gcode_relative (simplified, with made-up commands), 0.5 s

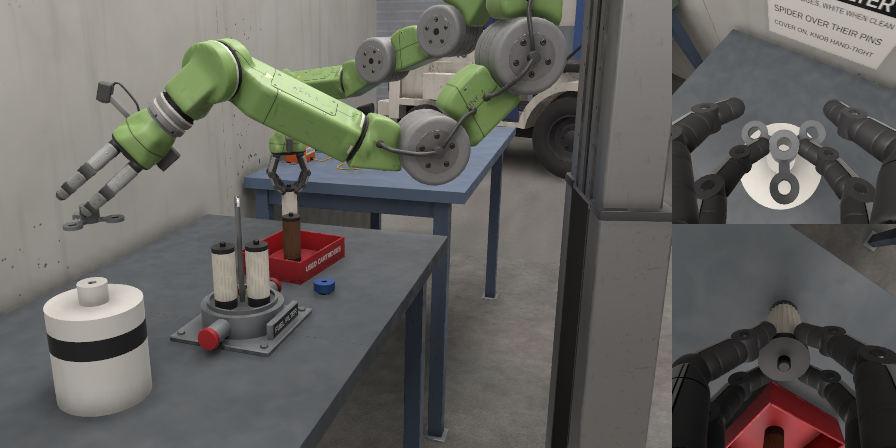R 550 -492 120, 0 0 -100, -95 -31 0, 12, tips 20 -13 145, 18 15 145, -18 17 146, -18 -17 146. L 666 325 304, 75 16 -64, 21 -98 0, 59, tips 19 37 147, 18 -38 146, -18 -18 149, -18 19 149. Base. Camera 201 1182 524, 13 -95 -28, -99 -13 -1

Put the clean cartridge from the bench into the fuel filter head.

T1 G91 G1 X0.3 Y8.3 Z34.9 A0.0 B0.0 C0.0 S0.0
T1 M100 (thumb) -0.2 5.8 -2.9
T1 M100 (index) 0.0 -6.4 -4.0
T1 M100 (middle) 0.0 -6.2 -3.9
T1 M100 (ring) 0.0 6.9 -3.9
